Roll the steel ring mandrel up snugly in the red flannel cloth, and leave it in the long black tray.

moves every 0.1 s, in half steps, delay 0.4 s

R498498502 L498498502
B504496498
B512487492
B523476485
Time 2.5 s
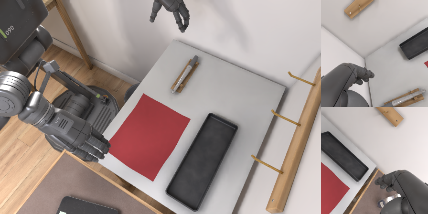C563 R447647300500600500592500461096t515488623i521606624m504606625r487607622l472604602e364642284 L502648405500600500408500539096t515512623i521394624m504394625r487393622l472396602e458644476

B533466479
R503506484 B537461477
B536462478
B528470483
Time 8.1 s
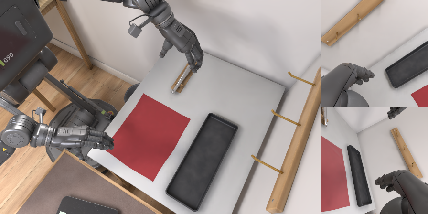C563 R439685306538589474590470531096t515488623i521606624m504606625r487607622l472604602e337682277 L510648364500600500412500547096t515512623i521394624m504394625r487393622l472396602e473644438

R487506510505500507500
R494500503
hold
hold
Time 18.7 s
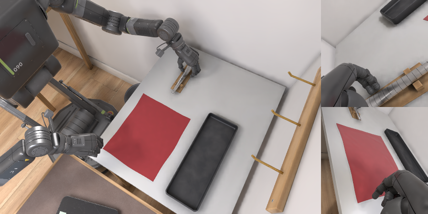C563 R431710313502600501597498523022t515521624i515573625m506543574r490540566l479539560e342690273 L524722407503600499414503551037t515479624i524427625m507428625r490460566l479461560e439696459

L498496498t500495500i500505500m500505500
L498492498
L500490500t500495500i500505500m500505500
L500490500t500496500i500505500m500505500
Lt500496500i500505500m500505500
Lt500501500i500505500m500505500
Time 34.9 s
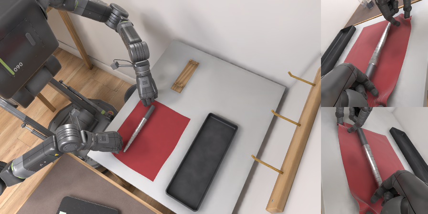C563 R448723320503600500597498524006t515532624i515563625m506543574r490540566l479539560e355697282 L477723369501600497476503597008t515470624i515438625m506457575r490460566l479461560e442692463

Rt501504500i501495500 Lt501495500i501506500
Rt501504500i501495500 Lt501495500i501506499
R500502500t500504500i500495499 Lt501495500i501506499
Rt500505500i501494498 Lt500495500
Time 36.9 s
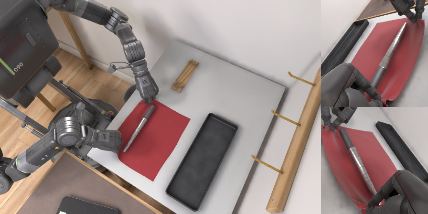C563 R450719320503600500600497506000t514540625i517551625m506543565r491540558l479541553e359699286 L478719367501600497459503591000t514461625i517449626m506456565r490459557l479459552e442694460

R512486486500524500500r500502499 L517484493500478500500
R515482481500530500500 L525480492500470500500
R521480480500534500500 L528480487500464498500
R523486480500536500500 L530484485502462498500
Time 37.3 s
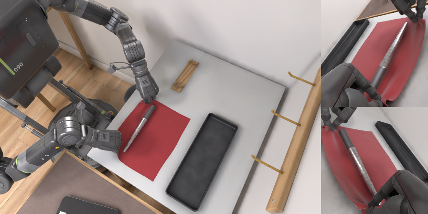C563 R450718320503600500600497504000t514540625i517551625m506545563r490541557l478542551e359699286 L478719367501600498457502590000t514461625i517449626m506455563r490458556l478458551e442694460

R527492479500538500500 L532492483502464500500
R531498477498538500500 L534496482500464500500
R533502476498534500500 L533502480500466500500
R529508481500528500500 L530504483500472498500
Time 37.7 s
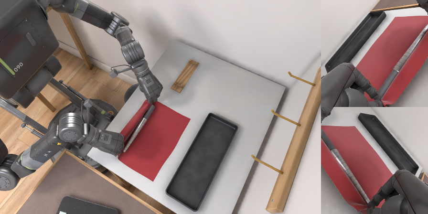C563 R454715316503600500598497480000t514540625i517551625m506545563r490543556l478542551e364700290 L484715365502600498436502577000t514461625i517449626m506455563r490457556l478458551e443697452

R524512484500522500500 L526508484502478498500
R520516487500516500500 L522510486502484498500
R518518487498512500500 L518510487500488500500
R515516490498510500500 L515510492500490500500
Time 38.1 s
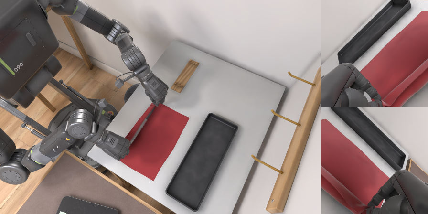C563 R460715312502600499592498460000t514540625i517551625m506545563r490543556l478542551e370701294 L490715362501600499422502563000t514461625i517449626m506455563r490457556l478458551e443698446

R509510492500508500500 L509506494500492500500
R503504495 L504502497
R500500498
hold
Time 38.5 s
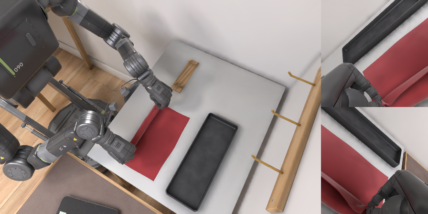C563 R464719309502600499587498450000t514540625i517551625m506545563r490543556l478542551e373701297 L495717359502600499416502554000t514461625i517449626m506455563r490457556l478458551e444699440

hold
R500498500498498498500 L500498502500500498500
R502498498t504526488i505477488m500500501r500499501l501499501 L502498502498500498500t504475489i505524488m500500501r500501501l500500501
R501498496t502509495i501493496m500499506r500499502l500499501 L504498499t502491495i501507496m500501506r500502503l500500503
R501498494t501493499i498512501m500498508r500497506l501497505 L506498499t501506499i499491500m500499508r500504506l501502507
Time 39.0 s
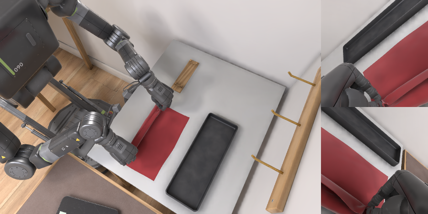C563 R465720309502600499585498448000t514540625i517551625m506545563r490543556l478542551e374701298 L496718358502600500414502552000t514461625i517449626m506455563r490457556l478458551e444699438

R503498493t501489500i498513500m500500506r500498506l501498507 L506496499t501510500i498486501m500501509r500502505l501503507
R503496493t502488501i498514500m500501504l500499505 L506496499t501511501i498486500r500501504
R503496495t501493501i499507500m500501503r500500502l500500503 L506496497t500506501i499493500m500501503r500500502
R503496495t500498500i500502500r500500502l500500502 L506496497m500500501r500500502l500500501
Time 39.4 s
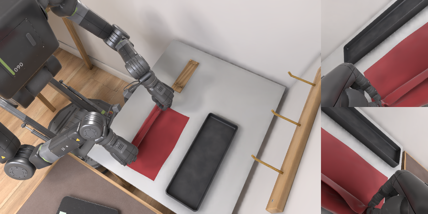C563 R466720308502600498586497449000t514539624i517552625m506544566r490542557l478541552e374701298 L496718358502600499414503552000t514462624i517448625m506456566r490458558l478458553e444699439

R501490496t500501500m500500502r500500502 L502490500r500500502
R497482496i500499500r500500502 L500482502i500501500r500500502
R494474499499500496500m500499501r500500502 L499474506500500498500r500500502
R490468500497500494500r500500501 L495470507497500496500
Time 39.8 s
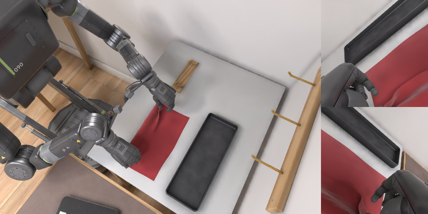C563 R467720307502600498586497449012t515528625i515565625m506544572r490540563l479539558e374701297 L498718358502600499414503552011t515471625i515435625m506456574r490460563l479461559e444699438

R486460502494500489500 L489466510492500489500
R483458505489500484500 L485464510489500482500
R483462509489500482500e478502489 L485468510489500480500
R485470508489500484500 L487474508491500483500
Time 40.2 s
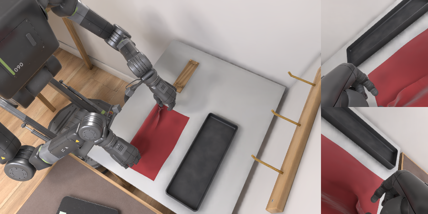C563 R467717306504600498586496449010t515529625i515565625m506544574r490540566l479539560e375700297 L499715359503600498414504552010t515471625i515436625m506456574r490460566l478461559e445698438

R492482503494500489500 L493486505494500491500
hold
L500498500
hold
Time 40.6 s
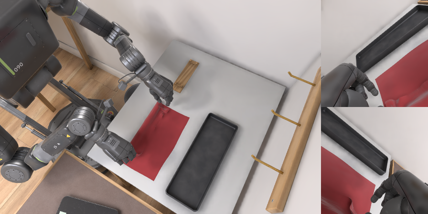C563 R464709307514599491585483449010t515529625i515565625m506543574r490540566l479539560e372701295 L497709360514599491416517551010t515471625i515436625m506456574r490460566l478461560e443699442

R498498500
Lt504498500i500496501m500500501
Lt528485497i499476501m499498517r500501504l501500501
L498498500t546467484i501450492m497473545r498491534l500499516
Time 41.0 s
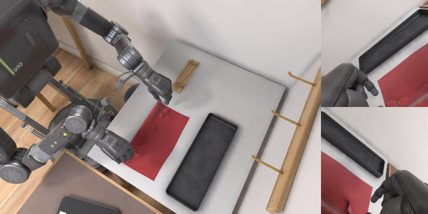C563 R464708307518598489584479450010t515529625i515565625m506543574r490540566l479539560e371701295 L496708361517598490416520551010t515471625i515436625m506456574r490460566l478461560e442700444

Lt545451468i505437478m496422544r494450554l492478540
Lt520445457i510450475m498401514r492405532l482437537
Lt495455463i509471480m501419482r493405496l481423511
Lt492475478i507487489r499443477l486443488
Li504494494l497474483
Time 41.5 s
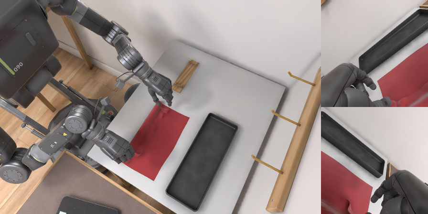C563 R464708307518598489584480450010t515529625i515565625m506543574r490540566l479539560e371701295 L496708361517598490416520551014t553450617i515399623m504445609r490459588l479462570e442700444

Lt495496498i502497497m500496496r501495495l501490491
Rt504502500i500503501m500500501 Lt494498501
Rt528514497i499523501m499501514r500499505l500500501 Lt495498501
Rt546532484i503552492m497530546r498509535l499500516
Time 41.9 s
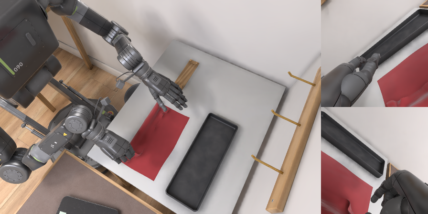C563 R464708307517598490584480450010t515529625i515565625m506543574r490540566l479539560e371701295 L496708361517598490416520551030t561400576i525359600m504350606r482360603l460387594e442700444

Rt545549468i507563479m496582544r494552554l492521540
Rt520556457i507550475m497601514r492596530l483565536 Lt500500499
Rt494546463i509526482m501575485r495589500l481579509
Rt487526479i506510491l487560485
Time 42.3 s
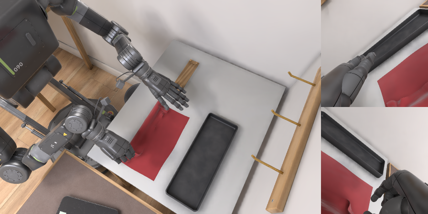C563 R464708307517598490584480450009t524532625i515571627m506543578r490540567l479539560e371701295 L496708361517598490416520551030t556396575i527356597m504346602r483355598l460377585e442700444

Rt489509494i504506493m502510491 Lt498499500
Rt495502500m500506495r499509491l500508492 Lt499500500
R499500506503500495500m500504496l501503497 L493500495494502499500t498499501
R501506518508496489500m500503497 L484506488484504501500t501500500
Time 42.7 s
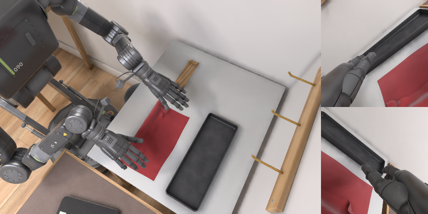C563 R464708307517598490584480450030t567594581i523637604m503640614r483625613l463596603e371701295 L496708361517598490416520551031t557397574i527356597m504346602r483355598l461377585e442700444

R503514530515494479500t500501499 L470514480474506502500t501500500
R506520539518492471500 L461520474466508503500
R507524545521492466500 L457522471462510504500t501501500
R508526547523490466500 L458522468460510502500
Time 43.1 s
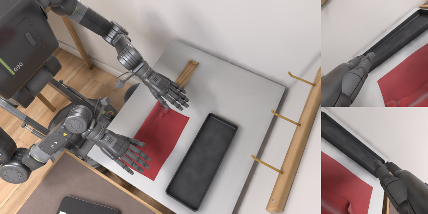C563 R464708308518598490584479450029t556603575i526643597m504652604r482644599l460622585e370701295 L496708360517598489416520551030t555396574i527356597m504346602r483355598l461377585e441700444

R508526547523490466500t501500500 L458524466458510503500t499500500
R510526547523490466500 L458526466458508505500
R510526549523492466500 L458526468458508505500
R512526547523492466500t499500500 L460524468460510504500
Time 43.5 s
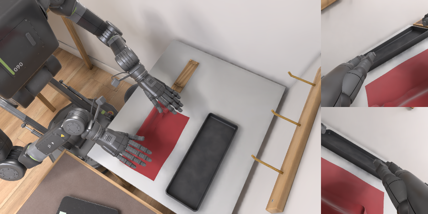C563 R466711315535594502582470451029t556604574i527643597m504653602r482645597l460623585e362705298 L490711355514594468418529550030t556396574i527356597m504346602r483355598l461377585e432704449

R511528545521492468500t498501500 L460528468462510504500
R510528539520492472500 L467528471466508503500
R507528531515494479500t499500500 L474528478474506502500
R503526518508496487500e488508526 L486524486484504501500
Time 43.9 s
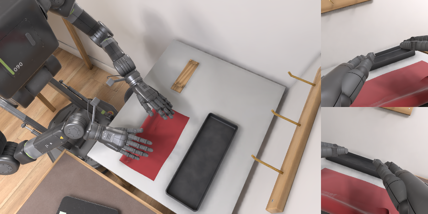C563 R469716326555582519577460451030t557603574i527643597m504653602r482645597l460623585e351709304 L481716347509581442420541545030t555396574i527356597m504346602r483355598l461377585e421707452

R501518508503498493500 L493518495
hold
hold
Rt499501500
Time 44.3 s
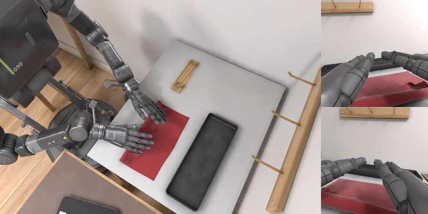C563 R471722334567567532571452449029t556604574i527643597m504653602r482645597l460623585e346712314 L474721341503566425422548539030t555396574i527356597m504346602r483355598l461377585e415709454

hold
hold
hold
R502500498t501500500 L502498498
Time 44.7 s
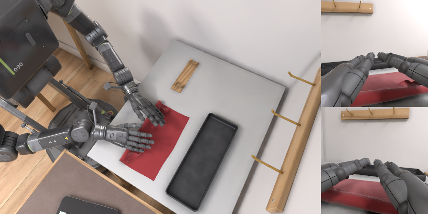C563 R471724335569564533570451449030t556603574i527643597m504653602r482645597l460623585e345713315 L473723341503564423422550538030t555396574i527356597m504346602r483355598l461377585e414709455

hold
R502500498 L502500498
R502498498t499500500
hold
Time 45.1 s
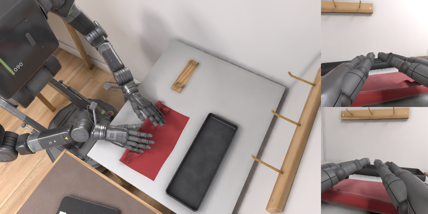C563 R471724335569564533570451449029t555604574i527643597m504653602r482645597l460623585e345713315 L473723341503564423422550539030t555396574i527356597m504346602r483355598l461377585e414709454

hold
R498502500 L500500500
R494514503t498501500 L496510503
R491528506t501500500 L492522503
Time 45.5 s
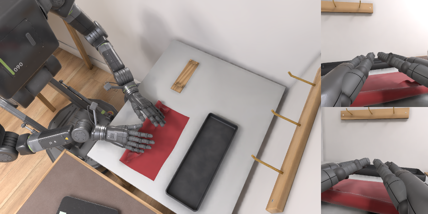C563 R472724335569564533570451449030t557603574i527643597m504653602r482645597l460623585e345713315 L474723340503564423422550539030t555396574i527356597m504346602r483355598l461377585e415709454

R492530503t501500500 L492526503
R496524501 L496520501
R500514500 L500512500
R498510500t501500500 L498510500l499500500
